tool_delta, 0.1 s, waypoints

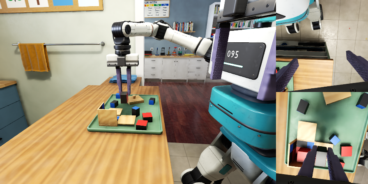R -62 215 620, 1 100 1, 100 -1 -9, 27. L 203 81 290, 0 100 0, 9 0 -100, 128. Base. Camera 350, 0 33 94, 100 1 0

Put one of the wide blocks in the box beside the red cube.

R480482502502498499496 L500500500500500500500 B500500500
